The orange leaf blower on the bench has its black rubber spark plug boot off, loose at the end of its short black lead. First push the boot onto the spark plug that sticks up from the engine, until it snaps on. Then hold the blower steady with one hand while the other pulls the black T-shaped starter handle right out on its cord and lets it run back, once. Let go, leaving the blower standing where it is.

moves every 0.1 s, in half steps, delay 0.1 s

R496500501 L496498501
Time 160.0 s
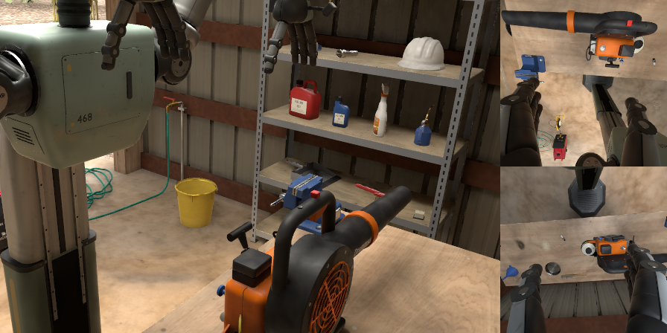C522 R457535457499600500557500582126t500425645i523574647m500574647r477574647e386473427 L522545522500600499443499418126t500576645i523426647m500426647r477426647e482479588

L498506498498506498500t500496500i500504500m500504500r500504500
L499518494495514495500t500493500i500508500m500508500r500508500e505508515
L502534488493520493500t500490500i500510500m500510500r500510500
L503552483491524493500t500489500i500510500m500510500r500510500
R498498500 L505564481491526493500t500491500i500510500m500510500r500510500
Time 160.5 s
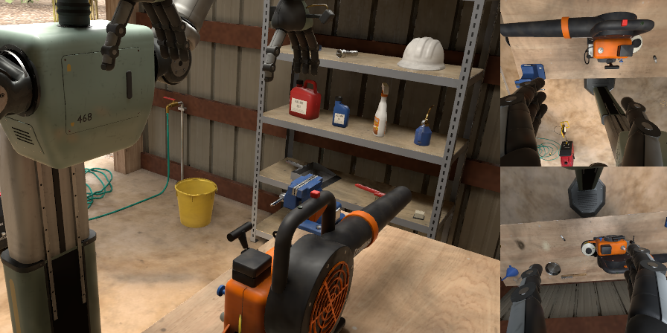C522 R457535457499600501557500582126t500425645i523574647m500574647r477574647e386473427 L523551520503600495434498425114t500568645i523435647m500435647r477435647e483481591

L507568479490526491500t500492500i500511500m500511500r500511500
L507570479489526492500t500494500i500511500m500511500r500511500
L507570479489526492500t500494500i500511500m500511500r500511500
L505570479489526492500t500493500i500511500m500511500r500511500
L503570481490526491500t500492499i500511500m500511500r500511500e538538512
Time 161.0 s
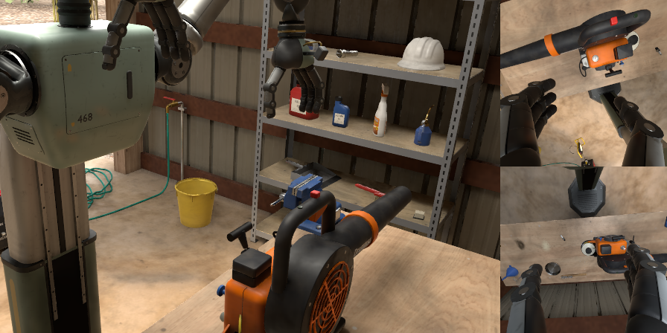C522 R457535457499600500557500582126t500425645i523574647m500574647r477574647e386473427 L526571514508599485417498444088t500557646i523451647m500451647r477451647e493490596

L504570485490526491500t500491499i500512500m500512500r500512500
L502574488489526492500t500491500i500512500m500512500r500512500
L500570490489526492500t500490500i500512500m500512500r500512500
L499566494490526491500t500490500i500511500m500511500r500511500e522530511
L497554496490526491500t500490500i500505500m500505500r500505500
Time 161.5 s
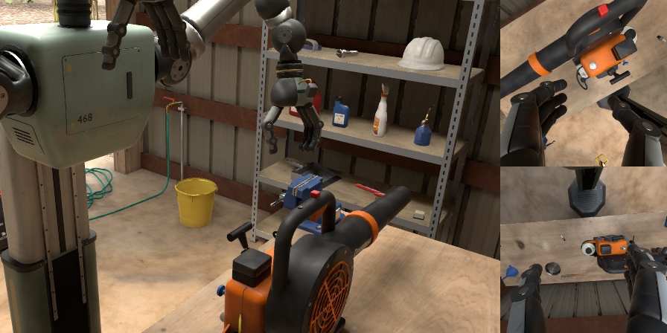C522 R457535457499600500557500582126t500425645i523574647m500574647r477574647e386473427 L528591510510596474406501466060t500546645i523468647m500468647r477468647e503500600

L496542499490526491500t500490500i500505500m500505500r500505500
L496530499491522493500t500489500
L498520500493516495500t500492500i500501500m500501500r500501500
L498508498495510497500t500494499i500504499m500504499r500504499
Lt500498500i500500499m500500499r500500499
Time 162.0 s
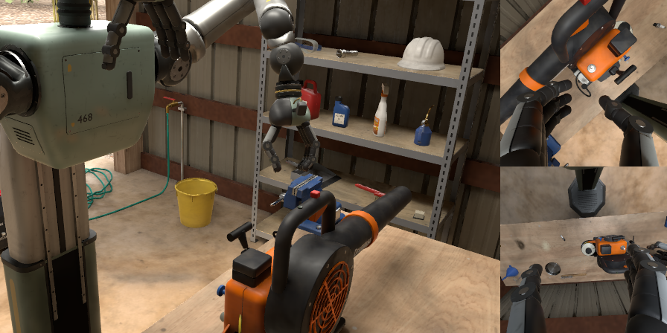C522 R457535457499600500557500582126t500425645i523574647m500574647r477574647e386473427 L528600510510593465401505484041t500533645i523474647m500474647r477474647e506508604

Lt500496500
Lt500494499i500502500m500502500r500502500
Lt500489497i500505499m500505499r500505499
Lt500499500i500499501m500499501r500499501
Lt500501501
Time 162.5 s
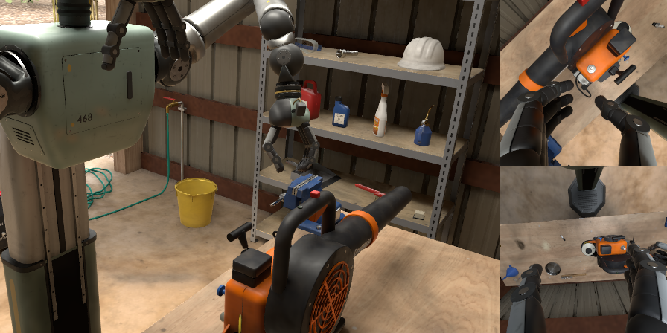C522 R457535457499600500557500582126t500425645i523574647m500574647r477574647e386473427 L528600510510593465401505485030t500525644i523477646m500477646r477477646e506509605

L496498501
L494498501
Lt500501500
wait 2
R496500499
R496508499e502508498 L498506500e502506498
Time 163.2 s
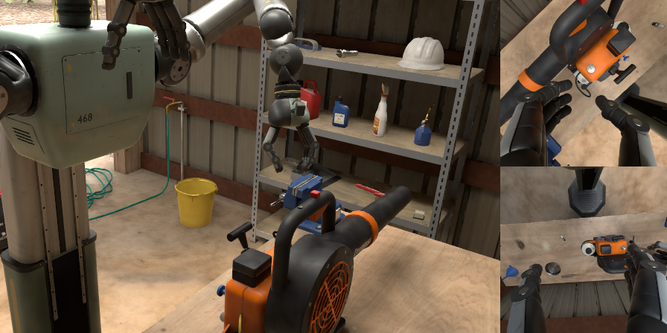C522 R457535457499600500557500582126t500425645i523574647m500574647r477574647e386473427 L528600510510593465401505485036t500528645i523474647m500474647r477474647e506509605

R496522501e502522500 L498520500e502520498
R496536501e502536500 L496534499e502534498
R496544499e503544493 L496544499e503542495
R496550499e504546489 L496550499e505544495
R496546499e503544493 L498544498e504542497
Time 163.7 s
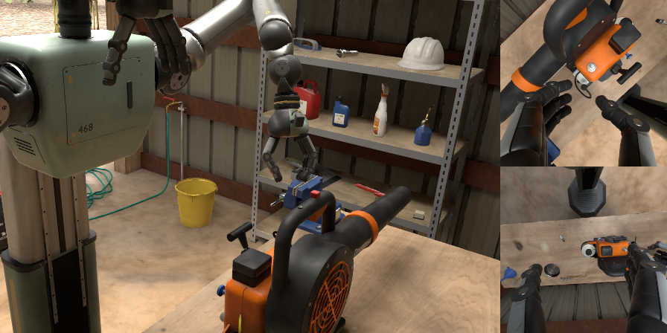C522 R457543457499600500557500582126t500425645i523574647m500574647r477574647e387480426 L528608510510593465401505485036t500528645i523474647m500474647r477474647e506516605

R496540499e502542500 L496540501e500540498
R496536501e500540502 L496536501e500538498
R494538501e500540502 L496536501e500540498
R496540501e502542500 L498538498e502542498
R496540499e502542500 L498540498e502542498
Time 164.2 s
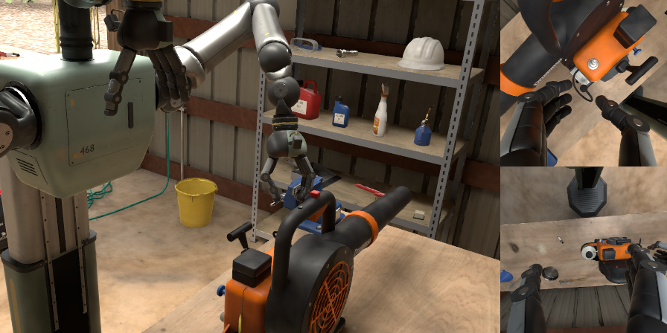C522 R457555457499600500557500582126t500425645i523574647m500574647r477574647e387491426 L528620510510593465401505485036t500528645i523474647m500474647r477474647e506527605

R498540498e502540500 L498538498e502540498
R496540499e500540500 L496538501e500538498
R496534499e499538504 L496532501e498536500
R496522501e498532512 L496522501e496534501
R496508501e500516510 Le498518500
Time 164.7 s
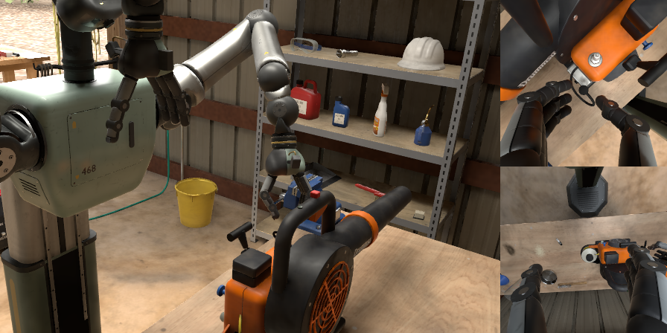C522 R457566457499600501557500582126t500425645i523574647m500574647r477574647e386502426 L528631510510593465401505485036t500528645i523474647m500474647r477474647e506538605

Re501504504
hold
hold
hold
L501512494
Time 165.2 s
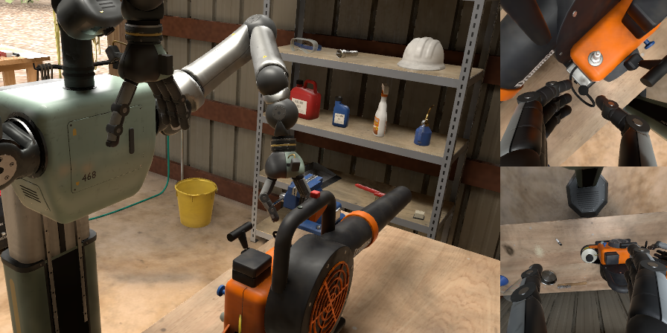C522 R457567457499600500557500582126t500425645i523574647m500574647r477574647e386504427 L528632510510593465401505485036t500528645i523474647m500474647r477474647e506540605

L502526489
L502536489
L503538491
L499536496
L498530500
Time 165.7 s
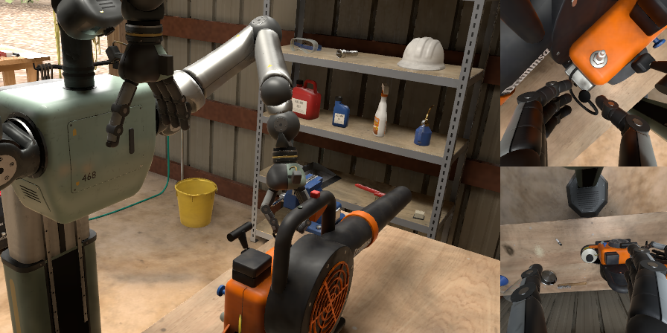C522 R457567457499600500557500582126t500425645i523574647m500574647r477574647e386504427 L529639508510593465401505485036t500528645i523474647m500474647r477474647e510541601

L496520501
L496512499
hold
hold
L498498500
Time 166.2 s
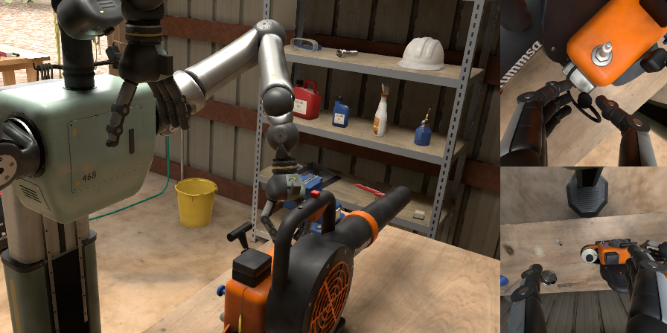C522 R457567457499600500557500582126t500425645i523574647m500574647r477574647e386504427 L529645508510593465401505485036t500528645i523474647m500474647r477474647e512543599

hold
Lt500491500m500508500
Lt500488501m500512497
Lt500488500m500512497
Lt500487499m500512496
Lt500485497m500512495
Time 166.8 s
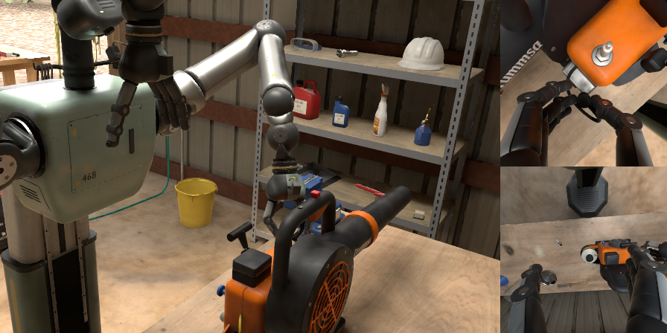C522 R457567457499600500557500582126t500425645i523574647m500574647r477574647e386504427 L529645508510593465401505485017t500518646i523474647m500483645r477474647e512543599

Lt500485497
Lt500483495
Lm500514495
Lt500486495
Lt500488496m500517494
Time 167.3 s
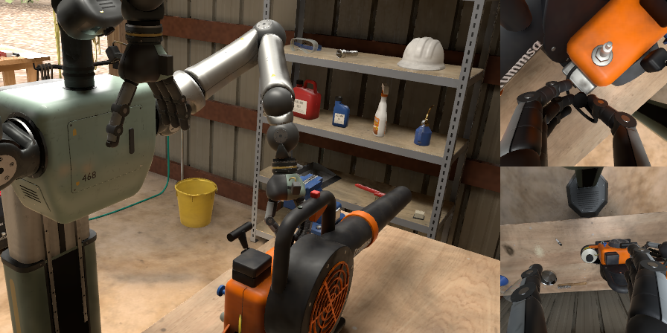C522 R457567457499600500557500582126t500425645i523574647m500574647r477574647e386504427 L529645508510593465401505485015t500512646i523474647m500480646r477474647e512543599

hold
hold
L498484500498506502500
L498468498496514503500
L497454492496516503500
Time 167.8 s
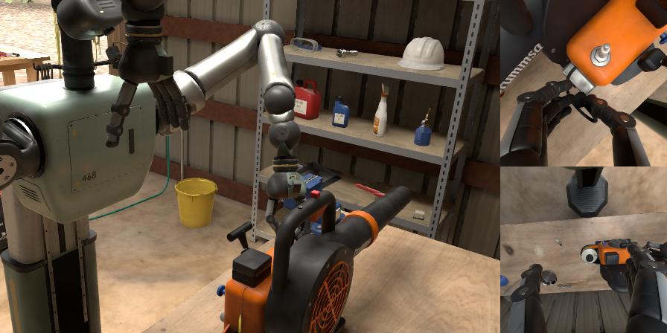C522 R457567457499600500557500582126t500425645i523574647m500574647r477574647e386504427 L529642508508593464401504488015t500512646i523474647m500479646r477474647e511543600

L493446485498518502500
L492444473498518502500
L488448463496518503500
L487456458496518503500
L486464454496518503500
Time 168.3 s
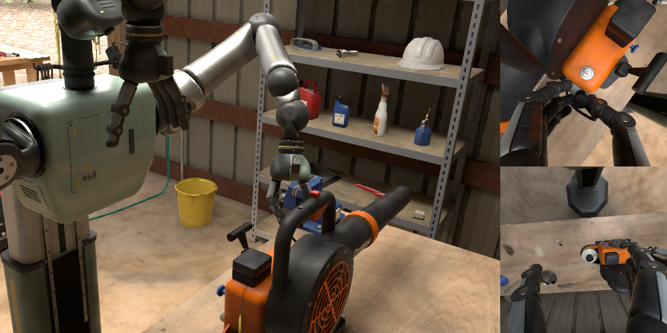C522 R457567457499600500557500582126t500425645i523574647m500574647r477574647e386504427 L528629501500592461400502505015t500512646i523474647m500479646r477474647e508538600

L487478456496518503500
L488490462496518503500
L492496473496514503500e506490473
L493498485496510503500e496482476
L495498493
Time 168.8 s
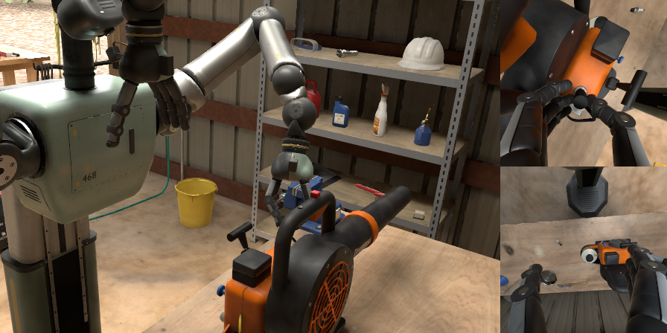C522 R457567457499600500557500582126t500425645i523574647m500574647r477574647e386504427 L526626492491591459402499520015t500512646i523474647m500479646r477474647e510534591

hold
hold
hold
hold
hold
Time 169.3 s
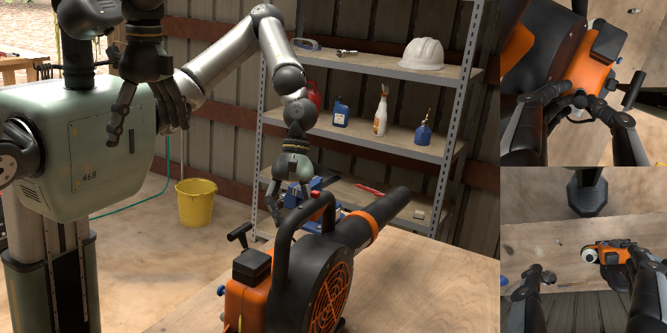C522 R457567457499600500557500582126t500425645i523574647m500574647r477574647e386504427 L526626491490590458402499521015t500512646i523474647m500479646r477474647e509532590

hold
hold
L496498503e495492493
L498502502500500502500e496490490
L498506500e500494490
L498508500
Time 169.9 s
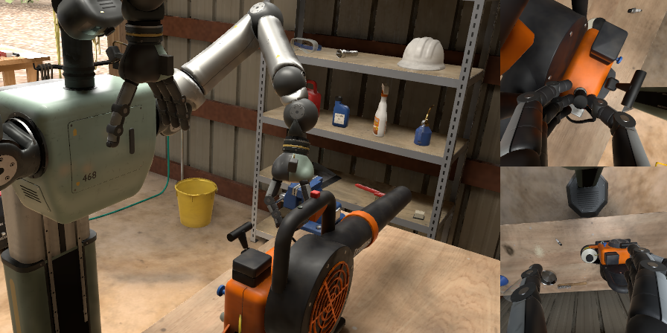C522 R457567457499600500557500582126t500425645i523574647m500574647r477574647e386504427 L526626492490590458402499521015t500512646i523474647m500479646r477474647e508531590

L496508499
L495508497
L495508497
L495508497
L495510495
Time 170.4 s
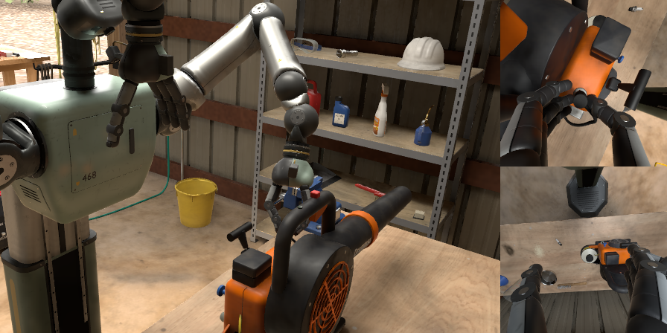C522 R457567457499600500557500582126t500425645i523574647m500574647r477574647e386504427 L526629491490590458402498521015t500512646i523474647m500479646r477474647e509531588

L495510495
L497508496
L498508498e502496488
L498508500e500494486
L496510501
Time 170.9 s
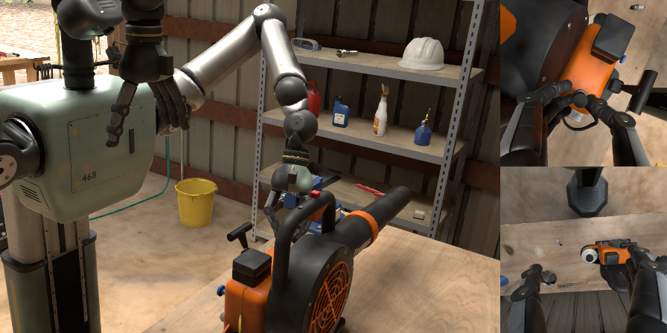C522 R457567457499600500557500582126t500425645i523574647m500574647r477574647e386504427 L526632491490590458402498521015t500512646i523474647m500479646r477474647e511531586

L496510499
L498510500e502498488
L498510500e500494486
L496510499
L496514499
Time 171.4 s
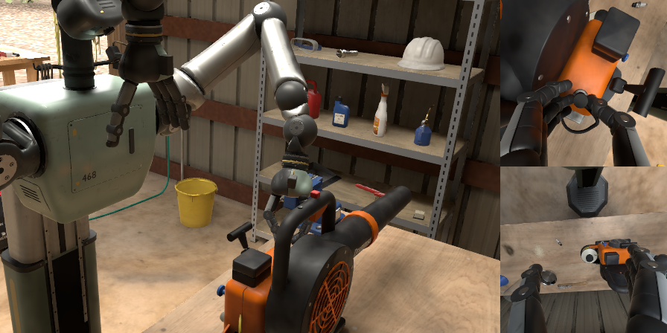C522 R457567457499600500557500582126t500425645i523574647m500574647r477574647e386504427 L526635491490590458402499521014t500512646i523474647m500480646r477474647e510530584

L498518500e506500485
L498518500
R498500498
hold
hold
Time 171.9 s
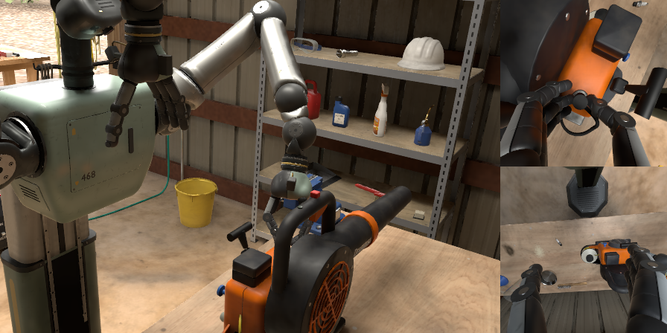C522 R457567457499600500557500582126t500425645i523574647m500574647r477574647e386504427 L526636491490590458402499521014t500512646i523474647m500479646r477474647e511530583

L498504500
L498498500
L498494500
L496490501
L496490501
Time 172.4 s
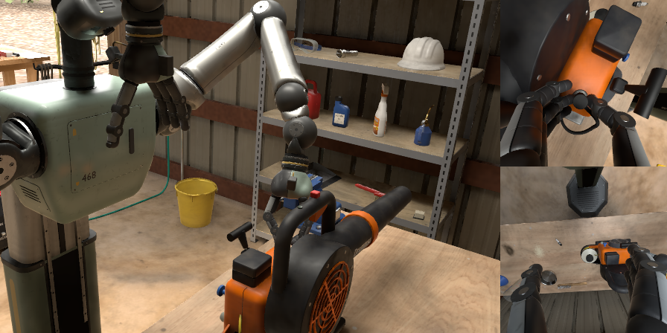C522 R457567457499600501557500582126t500425645i523574647m500574647r477574647e386504427 L526635491490590459402499521015t500512646i523474647m500479646r477474647e510529583

hold
hold
Lt500510499m500492500
Lt500507497m500493499
Lt500507497
L496500501t500509498m500495500
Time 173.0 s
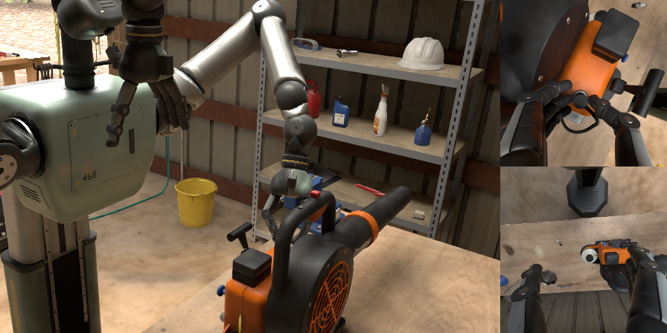C522 R457567457499600500557500582126t500425645i523574647m500574647r477574647e386504427 L526634490490590458402499521025t500517645i523474647m500474645r477474647e510529583

Lt500512500m500499501
Lt500509501m500501501
Lm500502501
Lt500502501
hold
hold
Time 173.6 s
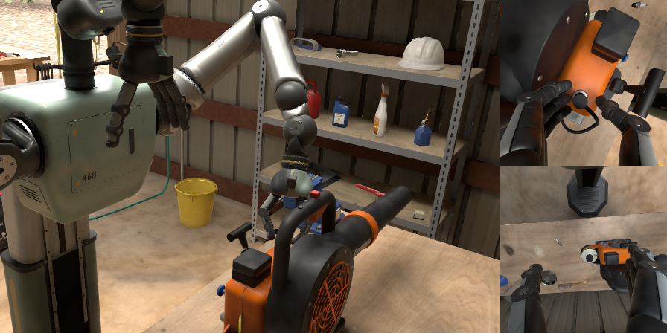C522 R457567457499600500557500582126t500425645i523574647m500574647r477574647e386504427 L525635491490590458402499521037t500528645i523474647m500473646r477474647e510529583

hold
hold
R508502501498488498500t500503500i500497500m500497500r500497500e500496514 L498492500t500503500i500497500m500497500r500497500
R521504503498474498500t500507500i500493500m500493500r500493500e503490528 L496484503t500507500i500493500m500493500r500493500
R535504504496468499500t500510500i500490500m500490500r500490500e517490530 L495476507t500508500i500492500m500492500r500492500
R548506506495464497500t500511500i500490500m500490500r500490500e533494527 L495472509
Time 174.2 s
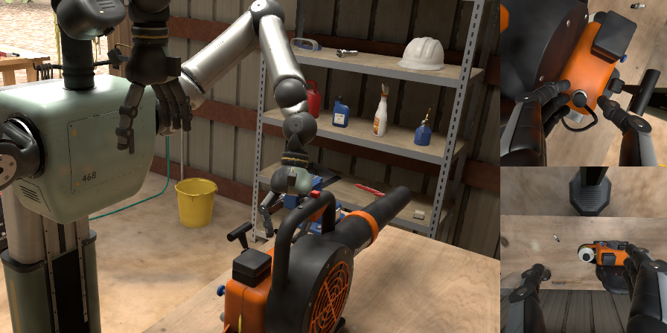C522 R460567457500600499547501588121t500429645i523568647m500568647r477568647e386503430 L525633491490590458402499521044t500531645i523470647m500470647r477470647e509528584

R556510507495462497500t500509499i500490499m500490499r500490499e546498521 L497470507
R560510504495464497500t500507500i500490500m500490500r500490500e550500520 L495472505502498502500
R561510504497464496500t500506500i500489500m500489500r500489500 L491472506505478507500
R558508505497464496500t500506500i500489500m500489500r500489500 L487472506506456513500
R556508505495462497500t500507500i500489500m500489500r500489500 L481474507509444519500e495508521
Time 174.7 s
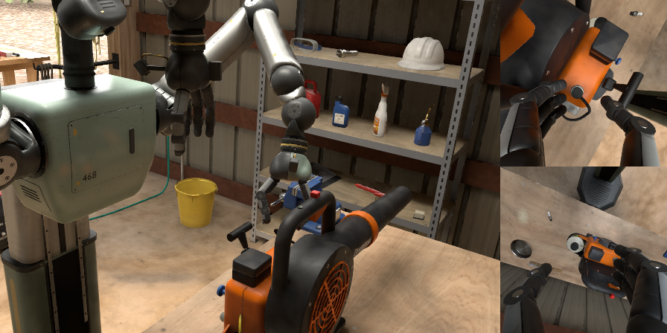C522 R477570459503600496514503599094t500441646i523553647m500553647r477553647e397502437 L524625493491591459401494510052t500536645i523466647m500466646r477466647e505526588

R556508507495464497500t500508500i500489500m500489500r500489500 L477476508510438523500e503516520
R560508506495464497500t500508499i500489500m500489500r500489500e548508520 L477480508510434523500e502508512
R561510504495464495500t500509499i500488500m500488500r500488500e553512514 L475482506510432523500
R559512502495464497500t500510500i500488500m500488500r500488500e553516512 L472486503510434523500
R557510503497462496500t500510500i500488500m500488500r500488500e548516520 L468488503512434522500
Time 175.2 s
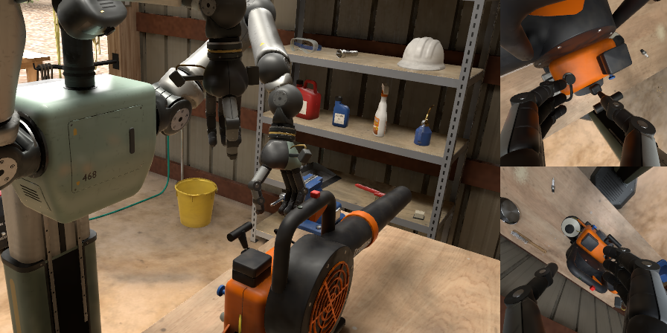C522 R494573460507600493479508597067t500451645i523536647m500536647r477536647e410504445 L519620495495592462416476451052t500536645i523466647m500466646r477466647e503527593

R558508505497462496500t500510500i500488500m500488500r500488500e541514526 L468490503512434522500
R558510505495464497500t500510500i500488500m500488500r500488500e541516528 L468492505510432523500
R558512507495464495500t500511500i500488500m500488500r500488500 L468494505510434523500
R558516507495464495500t500512500i500488500m500488500r500488500 L468498505510434523500
R557520503495464497500t500512500i500494500m500494500r500494500 L470506503510434523500
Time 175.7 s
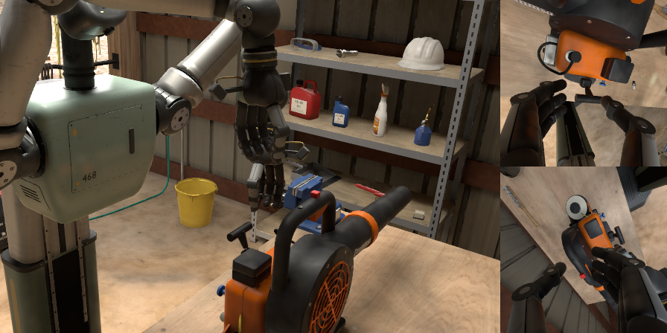C522 R511576462512599493447512584036t500465645i523519647m500519647r477519647e421508452 L511618496496595468467469411052t500536645i523466647m500466646r477466647e501525591

R553524501495464497500t500512500i500494500m500494500r500494500 L474514500510434523500
R547532500497462496500t500513500 L480518499510434523500e524516486
R538538500497464496500t500513500 L486520498510434523500e535528490
R526544500497472496500t500503499i500497499m500497499r500497499 L490518500508434523500e529522489
R514548498497480496500t500508497i500495498m500495498r500495498 L492516499508432523500e518512489
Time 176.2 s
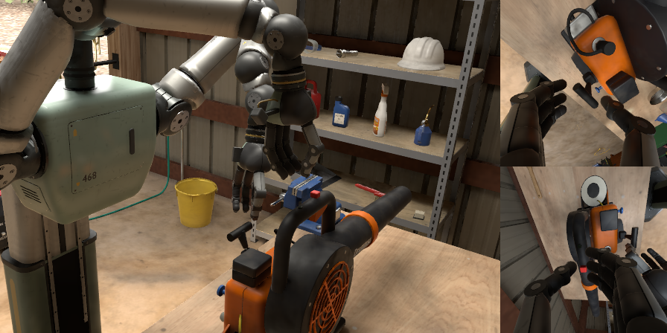C522 R525585463516599494422516561012t500482645i523512647m500512647r477512647e431514455 L506623496493596474532477408052t500536645i523466647m500466646r477466647e505527588

R504540497499490496500t500503500i500500499m500500499r500500499 L492512499510434523500e514510488
R500532498500496498500t500503500i500500499m500500499r500500499 L491510497510436523500e514512490
R500520498t500506498i500499499m500499499r500499499 L494504499507448519500
R498514498t500510495i500495498m500495498r500495498 L496502501506462513500
R498506500t500508496i500496499m500496499r500496499 L496500501503480508500
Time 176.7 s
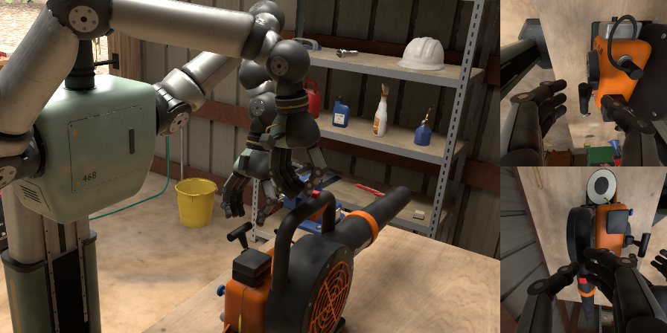C522 R527595462517598495418517555004t500487644i523509645m500509645r477509645e434516451 L505626496488596475579495439052t500536645i523466647m500466646r477466647e509530586

Rt500504499i500498500m500498500r500498500 L496500499500494502500
Rt500494503i500505502m500504502r500505502
Rt500495504m500504502
hold
L498498500
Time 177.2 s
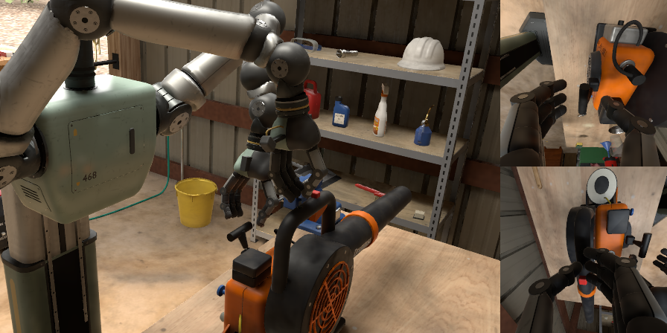C522 R527595462517598495418517555004t500488644i523510646m500510646r477510646e434516451 L505626496487596475582497443052t500536645i523466647m500466646r477466647e509530586

R494498499
R494496499
R494496499
hold
hold
hold
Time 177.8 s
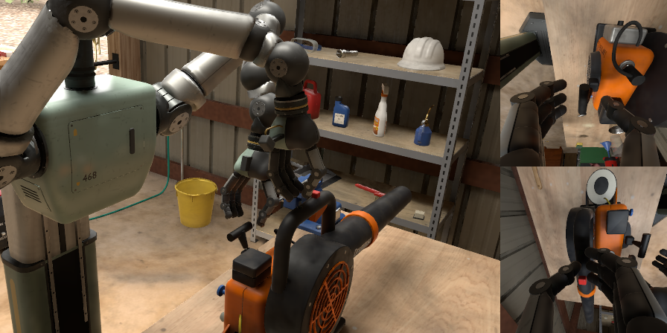C522 R527595462517598495418517555006t500487645i523511646m500511647r477511646e434516451 L505626496487596475582497443052t500536645i523466647m500466646r477466647e509530586

R497504496 L494514491t500497500i500504500m500503500r500504500
R497512492 L491532485t500495500i500506500m500505500r500506500
R498516490500502500500 L491538483t500495500
R499518492 L492534487t500495500i500506500m500505500r500506500
R497514496500502500500 L493526493500498500500t500495500i500506500m500505500r500506500e519516481
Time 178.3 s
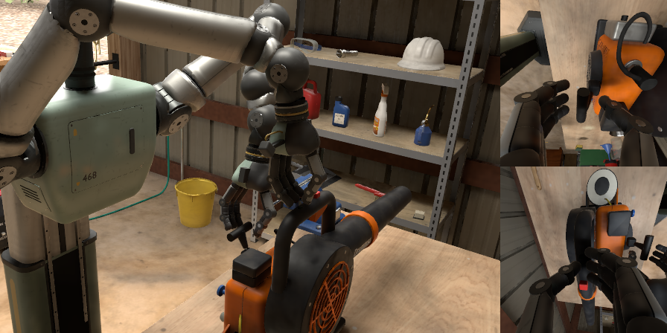C522 R527598461517598494419517556006t500487645i523511646m500511647r477511646e435517450 L504633493487596476582497443045t500532645i523471647m500470647r477471647e512531581

R496510499 L493516497t500495500i500506500m500505500r500506500e519520491
R496508501 Lt500495500i500506500m500505500r500506500e510512496
R498510500 Lt500495500i500506500m500505500r500506500
R500510498 Lt500495500i500506500m500505500r500506500
R499510496 Lt500495500i500506500m500505500r500506500
